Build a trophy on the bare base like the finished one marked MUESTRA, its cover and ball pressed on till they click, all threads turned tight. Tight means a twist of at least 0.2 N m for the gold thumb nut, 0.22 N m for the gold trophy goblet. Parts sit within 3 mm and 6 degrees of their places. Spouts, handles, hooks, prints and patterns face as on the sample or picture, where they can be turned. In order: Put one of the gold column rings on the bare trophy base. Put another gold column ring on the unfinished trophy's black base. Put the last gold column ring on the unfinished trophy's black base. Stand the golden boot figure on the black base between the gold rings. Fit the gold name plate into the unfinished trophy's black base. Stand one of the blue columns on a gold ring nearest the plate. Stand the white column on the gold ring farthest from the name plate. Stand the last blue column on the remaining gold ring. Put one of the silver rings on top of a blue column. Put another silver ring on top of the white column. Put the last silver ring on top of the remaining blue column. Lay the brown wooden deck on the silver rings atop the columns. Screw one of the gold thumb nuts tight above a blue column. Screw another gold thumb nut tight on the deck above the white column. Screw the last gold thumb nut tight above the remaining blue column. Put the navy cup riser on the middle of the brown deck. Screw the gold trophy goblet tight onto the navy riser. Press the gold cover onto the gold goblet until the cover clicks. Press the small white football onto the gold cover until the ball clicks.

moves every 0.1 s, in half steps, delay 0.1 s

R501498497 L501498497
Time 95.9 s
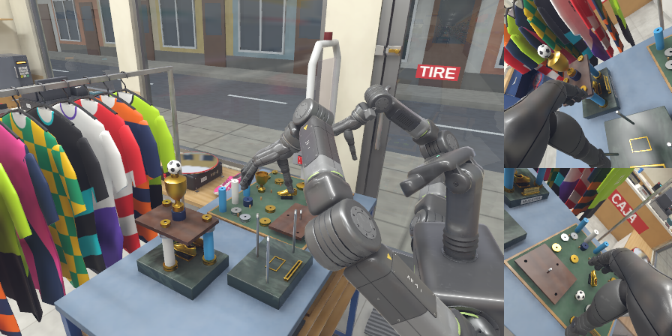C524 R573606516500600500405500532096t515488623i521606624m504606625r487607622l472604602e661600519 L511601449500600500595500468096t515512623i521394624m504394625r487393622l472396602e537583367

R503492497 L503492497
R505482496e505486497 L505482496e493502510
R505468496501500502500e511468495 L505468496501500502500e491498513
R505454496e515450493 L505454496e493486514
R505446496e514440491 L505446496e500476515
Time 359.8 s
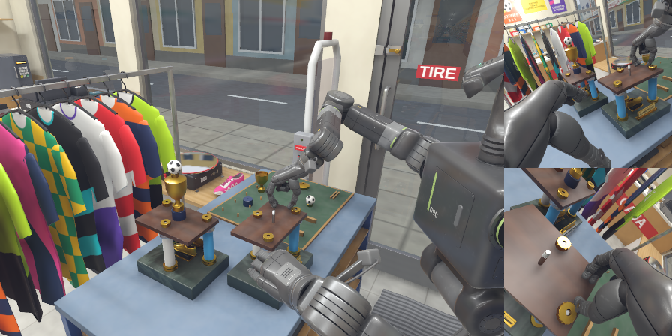C524 R527627471500600500407500536035t516524624i523574626m506573626r490540566l479539559e576569537 L517617380509582556565538434096t515512623i521394624m504394625r487393622l472396602e590622307

R520498467t499497500
R502498457t501499500
R489500457
R481498463t505501500
R472498478t507504500
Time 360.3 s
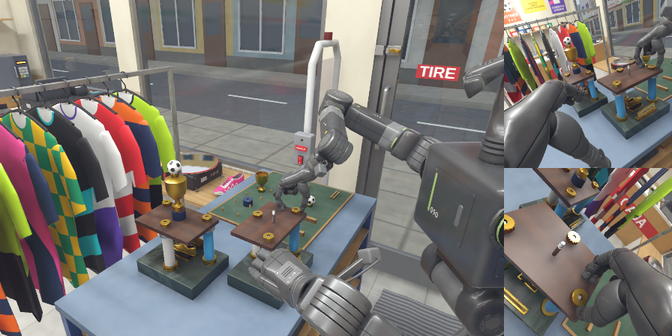C524 R529627463500600500407500535043t510515624i523574626m506573626r490540566l479539559e570568530 L518617380509582556565538434096t515512623i521394624m504394625r487393622l472396602e590622307

R466498494t507507500
R467500515t504508500
R478500532t501508499
R496498544t499502500
R512498545t496500500e530500537
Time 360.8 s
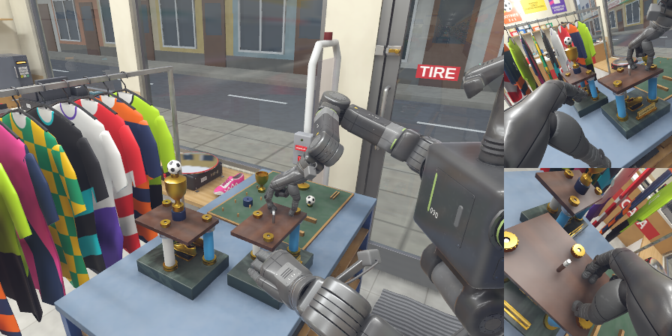C524 R522627464500600500407500536035t519523624i523574626m506573626r490540566l479539559e571570532 L517617380509582556565538434096t515512623i521394624m504394625r487393622l472396602e590622307

R527498538t495497500
R536500530t493494500
R540500510t495493501
R536498488t498496500
R520498467t501499500
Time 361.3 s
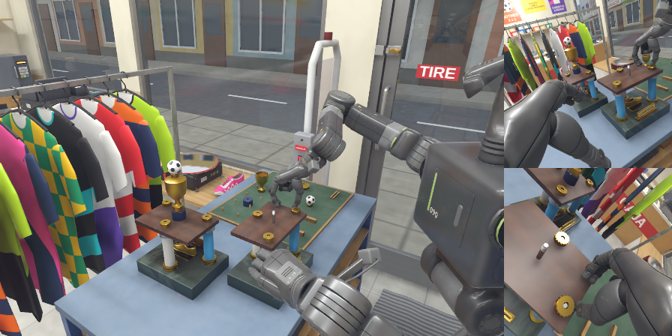C524 R528627471500600500407500536038t514520624i523574626m506573626r490540566l479539559e575569537 L518617380509582556565538434096t515512623i521394624m504394625r487393622l472396602e590622307

R507498457
R510500465
R520498477t503502500
R520498491t504503500
hold
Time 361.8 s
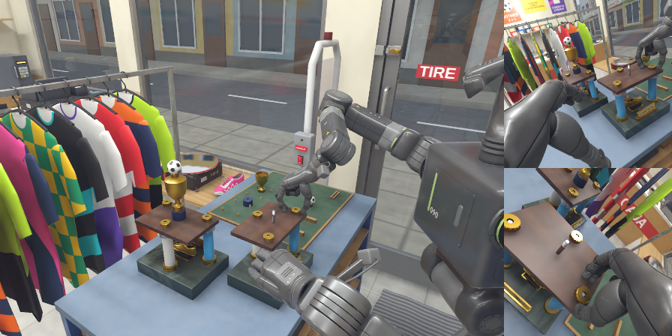C524 R532627463500600500407500536039t515520624i523574626m506573626r490540566l479539559e571568531 L517617380509582556565538434096t515512623i521394624m504394625r487393622l472396602e590622307

Rt500501500
hold
Rt499500500
R503496501
R503494501
R503494501500478500500
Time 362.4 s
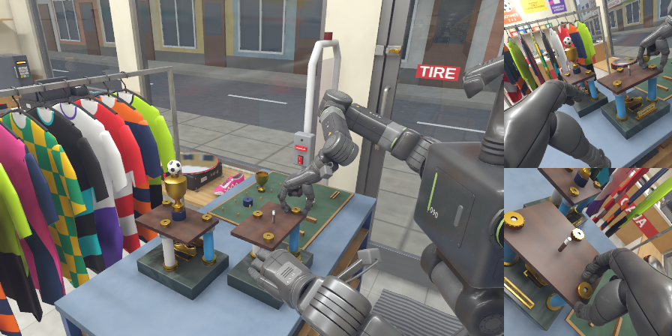C524 R533627463500600500407500536038t515521624i523574626m506573626r490540566l479539559e571568531 L517617380509582556565538434096t515512623i521394624m504394625r487393622l472396602e590622307

R503496501500438500500e540518552
R503500503500406500500
R503498505498390501500
R502500504498390501500e565538565
R501498502498396501500
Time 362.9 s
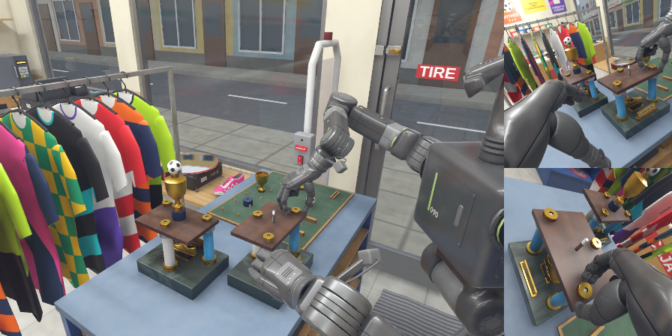C524 R533626463501600501403501475038t515521624i523574626m506573626r490540566l479539559e584575546 L517617380509582556565538434096t515512623i521394624m504394625r487393622l472396602e590622307

R502498499498402501500
R502498499497404499500
R500498500498408501500
R500496500498434501500
hold
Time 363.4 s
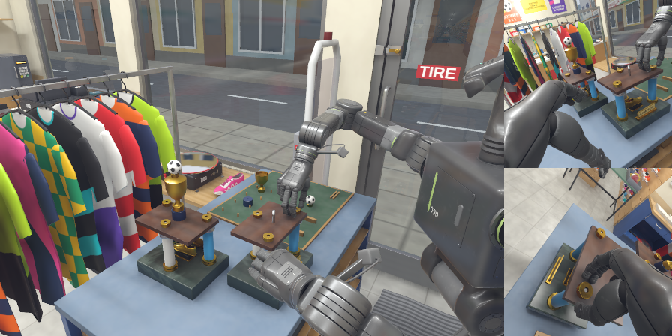C524 R533626463500600500450500414038t515521624i523574626m506573626r490540566l479539559e586581549 L517617380509582556565538434096t515512623i521394624m504394625r487393622l472396602e590622307

hold
hold
Rt500501500i500498500m500498500
Rt500507500i500492500m500492500
Rt500512500i500488500m500488500
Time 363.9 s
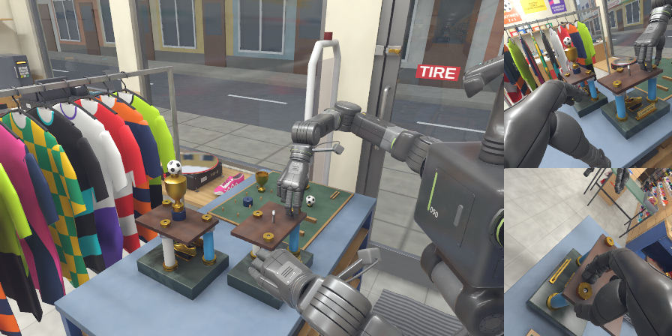C524 R533626463500600500456500410036t515521624i523572626m506572626r490540566l479539559e586581549 L517617380509582556565538434096t515512623i521394624m504394625r487393622l472396602e590622307

Ri500494500m500494500
Rt500504500i500494500
Rt501505499i500496499m500495498
Rt501514495i499492497m499491496r500501498l500500498
Rt502517494i499491496m499489495r500500497
Rt501514495i499493497m500491496r500500497l501500497
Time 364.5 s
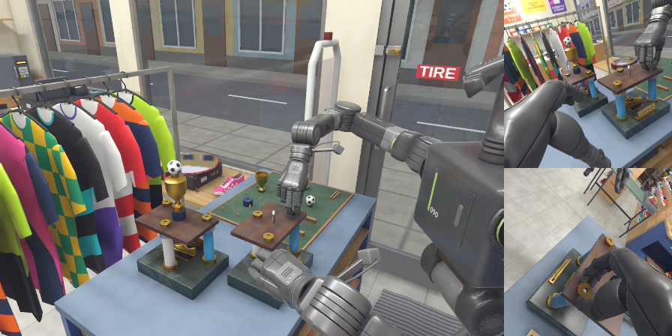C524 R533626463500600500456500410019t515530624i524563625m506564625r490541564l479539558e586581549 L517617380509582556565538434096t515512623i521394624m504394625r487393622l472396602e590622307

Rt501515496i499492498m500490497r500500497
R503498501r500500497l501501498
Rt501516496i498491498r500500497l500500498
hold
Rt502517494r500501497l500500498
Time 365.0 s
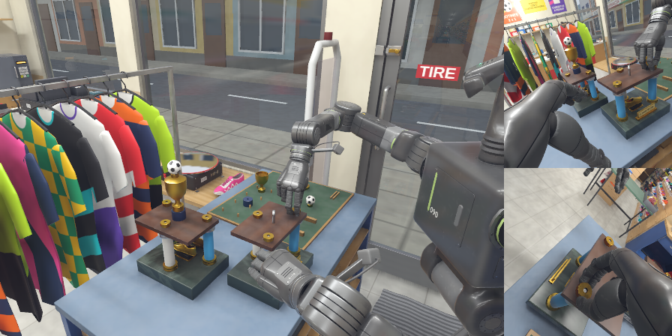C524 R533626463500600500456500410018t515530624i524563625m506563626r490540559l479540554e586581549 L517617380509582556565538434096t515512623i521394624m504394625r487393622l472396602e590622307

Rt502518494m500490496l500501498
Ri498491497r500501498l500501498
Ri498490497r500501498l500501498
Rt502519494m499489496
Rr500501499l500501499
R503498501500512500500m500489495r500502499
R503498501500526500500t502520493i498489496
R503498501500538500500
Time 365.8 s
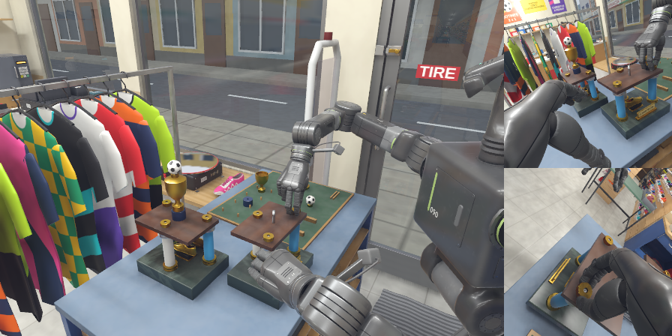C524 R533626463500600500450500414018t514530624i524562625m506563626r490543556l478542551e587581549 L517617380509582556565538434096t515512623i521394624m504394625r487393622l472396602e590622307

R503498501501540502500
R503498501501542502500m499488495
R501498502500542500500t505522493
R501498502500542500500m499487495
R501498502500542500500
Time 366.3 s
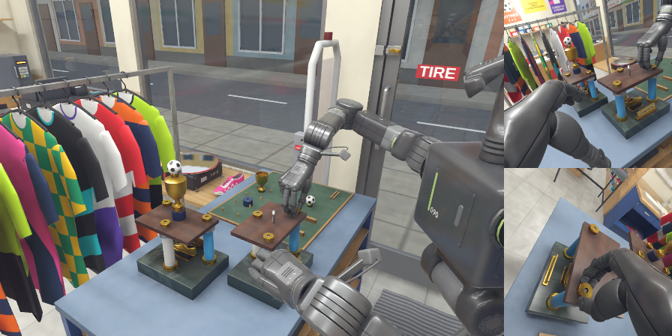C524 R533626463500600500423500436018t513530624i524562625m506563626r490543556l478542551e587579549 L517617380509582556565538434096t515512623i521394624m504394625r487393622l472396602e590622307

R501498502500540500500
R501498502500542500500
R501498502500542500500
R501498502500542500500e483478482
R501498502500542500500t508522492i498489496
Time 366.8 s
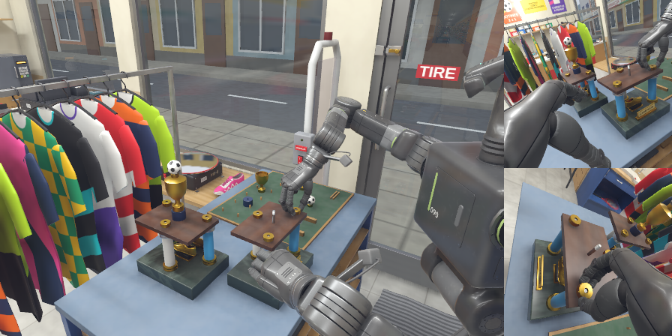C524 R533626463500600500406500465017t511530624i524562625m506563626r490543556l478542551e584576546 L517617380509582556565538434096t515512623i521394624m504394625r487393622l472396602e590622307

R501498502500542500500
R503498501500540500500
R502498499500540500500
R502498499500542500500t511522492i497489496m500489495
R502498499500542500500
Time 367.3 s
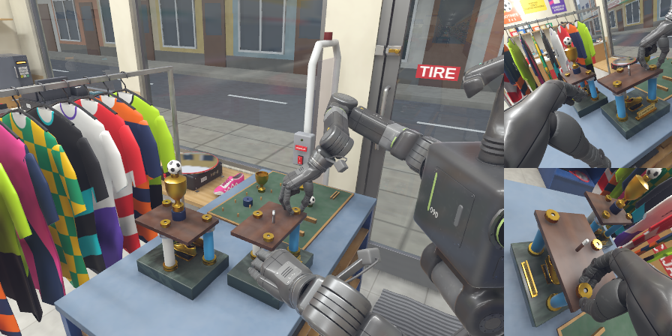C524 R533626463500600500400500498017t510530623i524561625m506562626r490543556l478542551e578572541 L517617380509582556565538434096t515512623i521394624m504394625r487393622l472396602e590622307

R502496499500542500500
R502496499500542500500t514523492m499488495
R502498499502542499500e472480462
R502498499502542499500
R502498499500542500500
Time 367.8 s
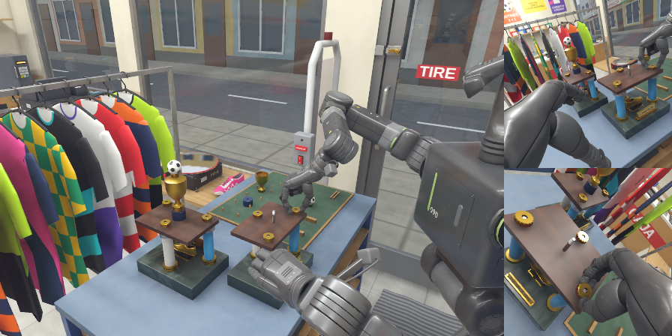C524 R533626463500600500405500531017t509530623i524561625m507563626r490543556l478542551e572568532 L517617380509582556565538434096t515512623i521394624m504394625r487393622l472396602e590622307

R502496499500544500500t516523492
R502496499500542500500
R502498499500542500500e478486462
R501498497500542500500e482478460
R501496497499542498500t518523492i497488496m499491496e488468459
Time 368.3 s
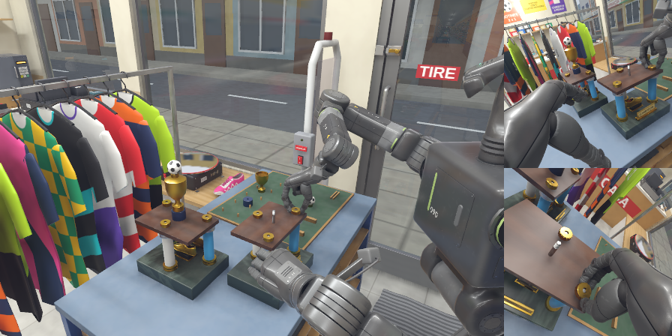C524 R533627463499600500421499561015t508531623i525562625m506561625r490543556l478542551e567566524 L517617380509582556565538434096t515512623i521394624m504394625r487393622l472396602e590622307

R501496497499530498500
R501496497500516500500
Rt518521493m500492496
hold
Rt517519493m500496498
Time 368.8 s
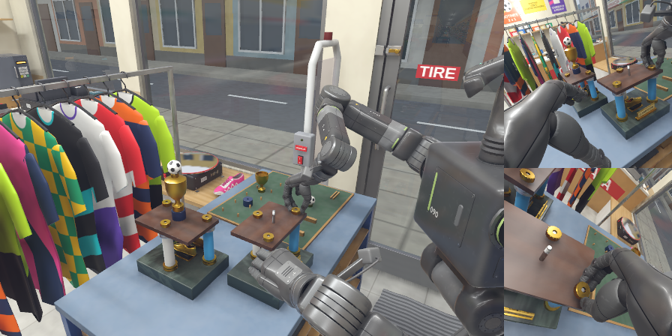C524 R533626464500600501430499572014t509532623i524563625m505558624r490543556l478542551e566563520 L518617380509582556565538434096t515512623i521394624m504394625r487393622l472396602e590622307

R497498493497506499500e500490491
R497498493497520499500e498476477
R495496494498534501500e497466464
R495496494500542500500t517521493i497485495m500495499e495464456
R495496494500538500500e498470461
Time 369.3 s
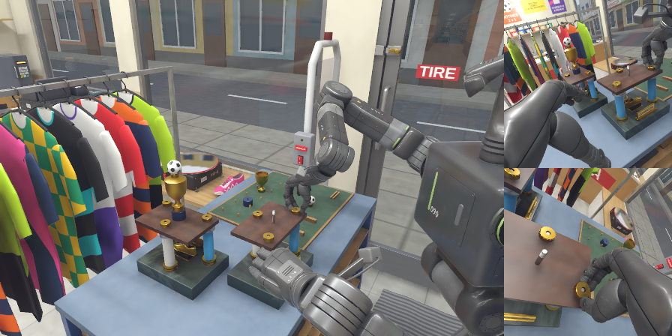C524 R533626463500600500444500583016t512530624i524562625m505560624r490543556l478542551e565558515 L518617380509582556565538434096t515512623i521394624m504394625r487393622l472396602e590622307

Re500480476
R497498497498508501500
Rt514521493i498487496m500492497
hold
Rt511517495i498490497m500494498
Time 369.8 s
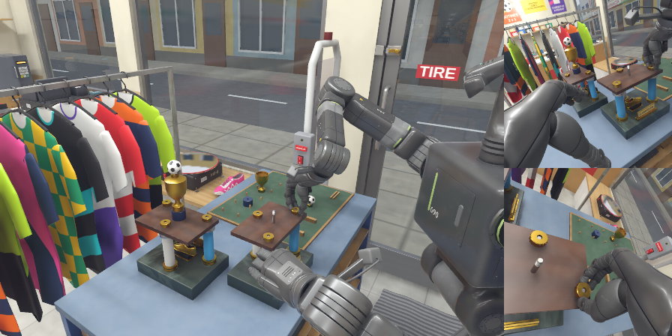C524 R533626463500600501452499588017t512529624i524563626m505561625r490543556l478542551e565555512 L518617380509582556565538434096t515512623i521394624m504394625r487393622l472396602e590622307

Rt505507499i499496499m500497499
Rt500499500i499500500m500501500
Ri500501500
Rt501499500i500502500m500502500
Rt502499500i500502500m500502500
Rt502496500i500504500m500504500
R503486501t503490500i500509500m500511499r500499502l500499501e508484498
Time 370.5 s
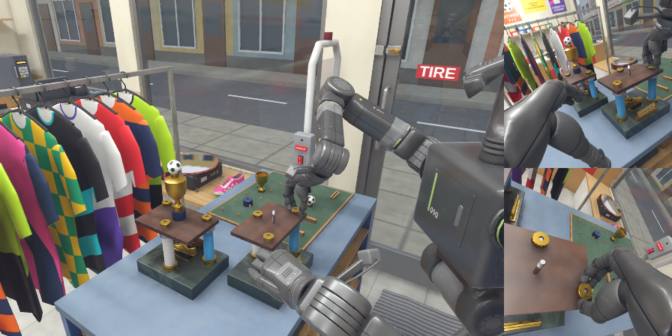C524 R532626463500600500453500588025t512526624i523566626m505565626r490543556l478542551e565555512 L517617380509582556565538434096t515512623i521394624m504394625r487393622l472396602e590622307

R502468504t503488500i500513499m501515499r500498506l501498505e520464495
R495456522500496500500t502492500m501510499r500498504l500499504e531462514
R486456546500490500500i500505500m501504500r500498506l501499506
R474484578500484500500r500499505
R466516597498480501500l501499503
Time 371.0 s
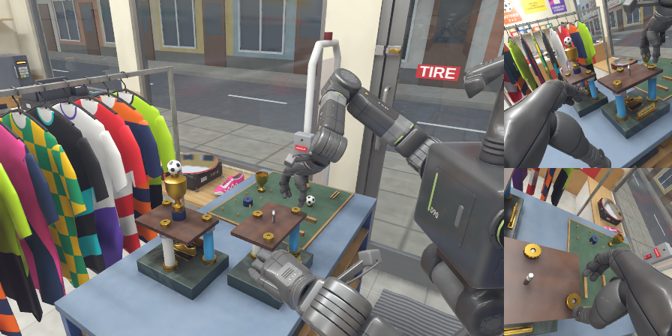C524 R529619470500600500448500585049t515515624i523579626m506578625r490540564l479540558e572550519 L518617379509582556565538434096t515512623i521394624m504394625r487393622l472396602e590622307

R460542609500478500500r500500502
R460548609500476500500l500500501
R461546606500476500500
R463546605500478500500
R460544604501478502500
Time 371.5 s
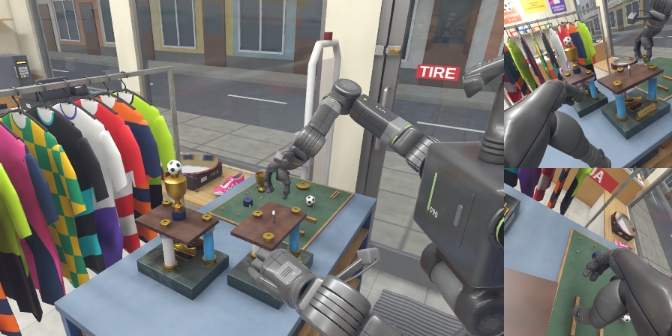C524 R519630496501600499432501574049t515515624i523578626m506578625r490540565l479539559e582563540 L517617380509582556565538434096t515512623i521394624m504394625r487393622l472396602e590622307

R459546607501476502500e549566563
R459546607501476502500e549572559
R461546606501478502500
R460544604499478503500
R460544604499478503500
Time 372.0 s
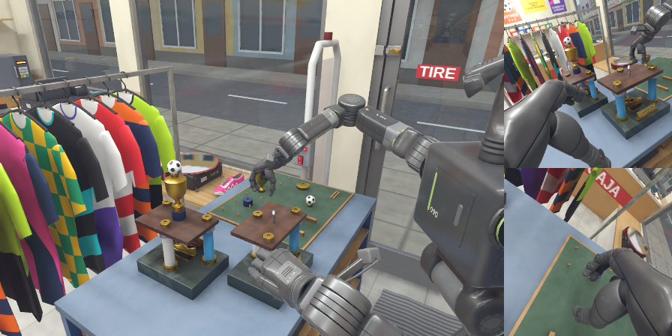C524 R509641522500600500419500559049t515515624i523578626m506578625r490540565l479539560e593578552 L517617380509582556565538434096t515512623i521394624m504394625r487393622l472396602e590622307

R460544604501476502500
R459544603501476502500
R462542599501478502500
R464540594498480501500
R472534568499486503500
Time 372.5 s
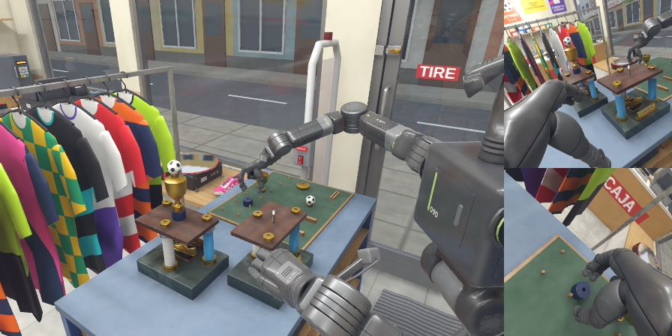C524 R500653547501600500410501543049t515515624i523578626m506578625r490540565l479539560e596585555 L517617380509582556565538434096t515512623i521394624m504394625r487393622l472396602e590622307

R481528544499490503500
R491518518
hold
hold
hold
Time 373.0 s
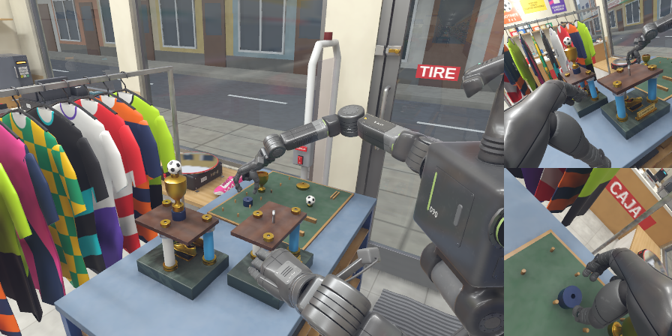C524 R497657553500600499408500539049t515515624i523578626m506578625r490540565l479539560e595587555 L517617380509582556565538434096t515512623i521394624m504394625r487393622l472396602e590622307

hold
hold
hold
R503496497
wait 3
R504508498
R505522497502500499500
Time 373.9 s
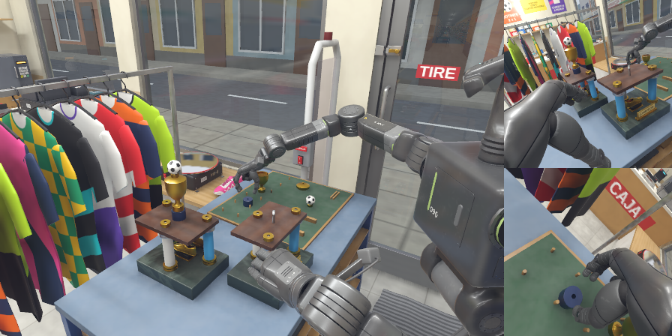C524 R497657552500600499408500539049t515515624i523578626m506578625r490540565l479539560e595587555 L517617380509582556565538434096t515512623i521394624m504394625r487393622l472396602e590622307

R505538497
R505544496
R503540497
R503530497
R502514499
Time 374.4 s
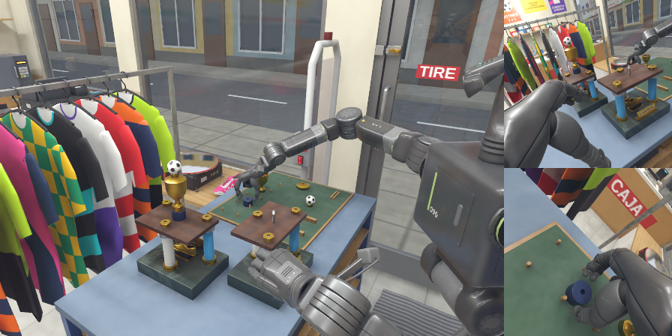C524 R497667552500600500408500539049t515515624i523578626m506578625r490540565l479539560e593590554 L517617380509582556565538434096t515512623i521394624m504394625r487393622l472396602e590622307

hold
R502498499
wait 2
Rt500505500i500495500m500495500
hold
Rt500505500i500495500m500495500
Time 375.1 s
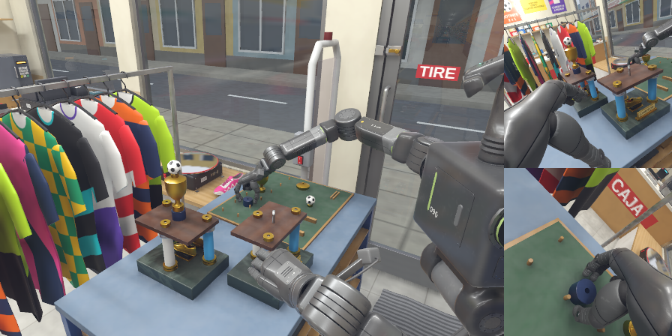C524 R497668552500600500408500539044t515517624i523576626m506576625r490540565l479539560e593590554 L517617380509582556565538434096t515512623i521394624m504394625r487393622l472396602e590622307

Rt500504500i500494500m500495500
Rt500503500i500494500m500495500
Rt500504500i500494500m500495500
Rt500499500i500500499m500495500
Rt501507499i500496499m500498499
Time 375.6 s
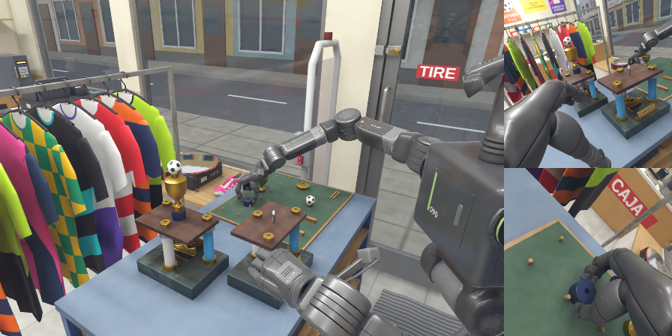C524 R497668552500600500408500539034t515520624i524569626m506569625r490540565l479539560e593590554 L517617380509582556565538434096t515512623i521394624m504394625r487393622l472396602e590622307

Rt501516497i499493498m500495498r500500497l500500497
Rt502522495i499489498m499493497l501500497
Rm499492497r500500497
R502494499t501520495i499488497m500490497r500500497l501501498
R504480498l500500498
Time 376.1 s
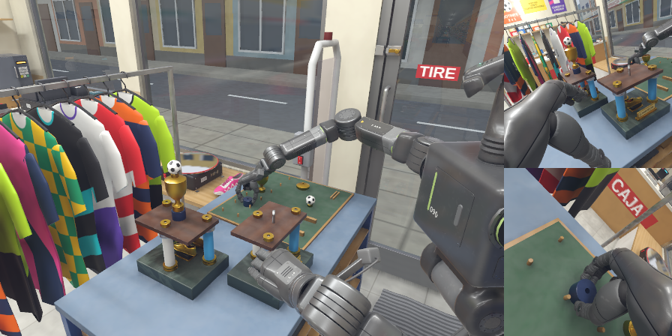C524 R497668552500600500408500539031t515522624i524568626m506569625r491540562l479539557e593590554 L517617380509582556565538434096t515512623i521394624m504394625r487393622l472396602e590622307

R504462498r500500497l500500498
R503432497r500500497l500500498
R503410488500498500500
R508402465500492500500r499501498l500501498e519472507
R513412437500488500500e515472504
